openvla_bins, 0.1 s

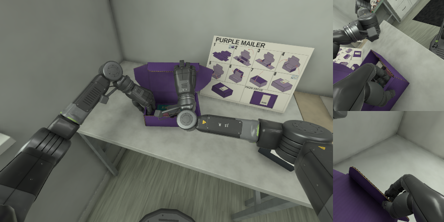R 52 -170 574, 5 -64 77, -15 -77 -63, 0, tips 17 38 124, 23 51 125, 4 49 123, -13 46 121, -27 48 109. L -93 2 646, 6 54 84, -95 -22 21, 4, tips 17 -38 124, 24 -59 125, 5 -55 125, -13 -52 122, -28 -54 109. Base. Head 3 44. Camera 544, 0 -67 -75

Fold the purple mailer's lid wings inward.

128 127 123 115 129 128 0 128 128 128 128 128 128 128 128 129 128 128 128 128 128 128 128 128 128 128 128 128 0 128 128 128 128 128 128 128 128 128 128 128 128 128 128 128 128 128 128 128 128
